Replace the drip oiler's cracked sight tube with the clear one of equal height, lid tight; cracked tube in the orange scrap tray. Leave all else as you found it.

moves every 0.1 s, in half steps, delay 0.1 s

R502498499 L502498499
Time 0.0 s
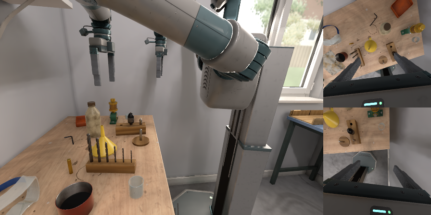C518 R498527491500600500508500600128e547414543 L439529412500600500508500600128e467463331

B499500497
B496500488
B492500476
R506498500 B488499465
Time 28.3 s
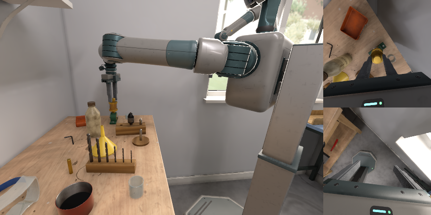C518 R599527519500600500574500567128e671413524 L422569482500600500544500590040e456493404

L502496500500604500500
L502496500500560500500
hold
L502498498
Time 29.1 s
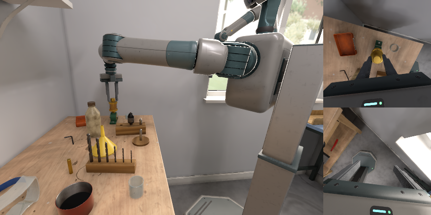C518 R599527519500600500574500567128e671414524 L422569482500600500585500552040e456493404

L502498500500370500500
L502498498500356500500
L502498498500352500500e502492508
L502498498500350500500
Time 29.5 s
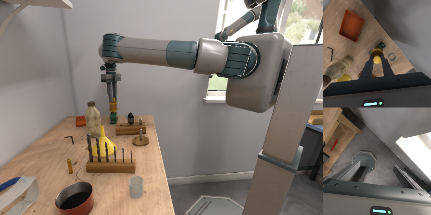C518 R599527519500600500574500567128e671414524 L422569482500600500533500594029e456493404

L502498498500348500500
L502498498500348500500
L502498498500348500500
L502498498500350500500e502494512
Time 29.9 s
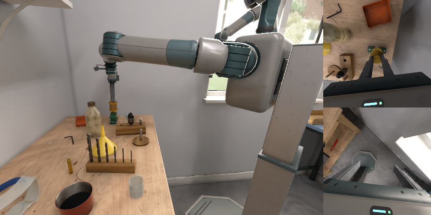C518 R599527519500600500574500567128e671413524 L422569482500600500453500588029e456491404

L502498496500350500500
L502498496500348500500
L502498496500348500500
L504498496500348500500e504488508
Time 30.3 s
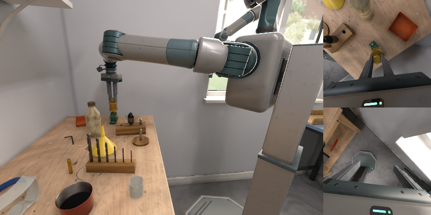C518 R599527519500600500574500567128e671413524 L422569483500600500403500525029e456490404

L504498496500348500500
L504498496500348500500
L504498496500350500500
L504498496500350500500
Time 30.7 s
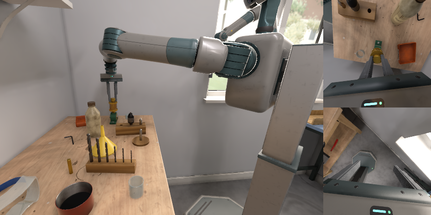C518 R599527519500600500574500567128e671413524 L422569483500600500417500445029e456488405

L504498496502350500500
L506498496502348500500e502490506
L506498496502348500500
L506498498502348500500
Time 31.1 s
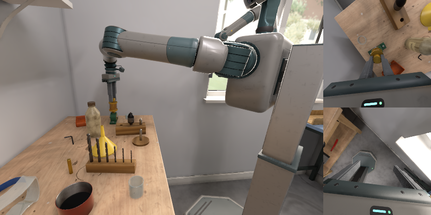C518 R599527519500600500574500567128e671413524 L422569482500600500485500401029e457487405

L506498498502348500500
L506498498502350500500
L506498498502350500500e504486512
L506498498502350500500
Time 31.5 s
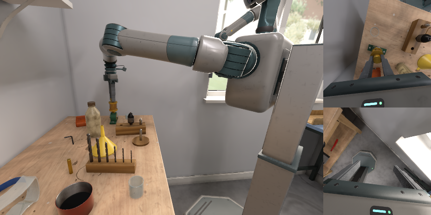C518 R599527519500600500574500567128e671413524 L422569482500600500563500422029e457485406

L504498498502348500500
L504498498502356500500
L504498500502394500500
hold
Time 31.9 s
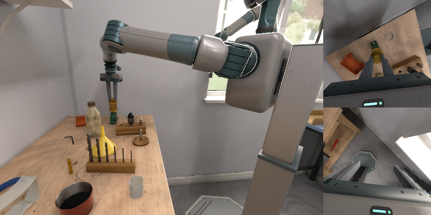C518 R599527519500600500574500567128e671414524 L422569482500600500600500492029e458482406

L504498500500474500500
hold
hold
hold
